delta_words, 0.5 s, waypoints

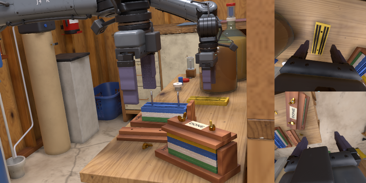R -10 169 609, 0 100 0, -37 0 -93, 94. L 241 313 1130, 0 100 0, -41 0 -91, 72. Base. Camera 1111, -3 27 96, 99 10 0

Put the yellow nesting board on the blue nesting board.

R right 0 L right 1 down 60 away 2 cw 2 B500500500
